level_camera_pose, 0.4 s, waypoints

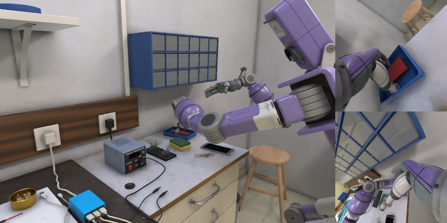R 262 195 1216, -60 29 -75, -75 11 65, 96, tips 15 -12 123, 21 106 124, 4 106 125, -13 107 122. L 66 416 1189, -32 92 22, -56 0 -83, 44, tips 15 -6 124, 15 -87 125, 6 -43 73, -10 -40 65. Camera 1180, 0 24 97, 100 1 0
R565549554440529425425511565096t500500500i500500500m500500500r500500500 L517604547468592522444500417044t500500500i500500500m500500500r500500500

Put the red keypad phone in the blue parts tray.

L519596545462588528444502417056t499508500i500491500m500500501r500500501
